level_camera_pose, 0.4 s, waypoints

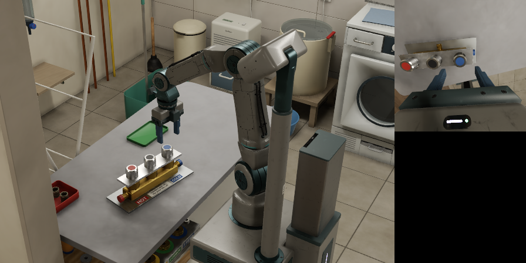R -99 1205 1809, 1 100 -1, 69 0 73, 70. Base. Camera 1387, 0 55 84, 100 0 0
R475801702501600499569500573070 B500500500

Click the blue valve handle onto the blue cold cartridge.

R486793694
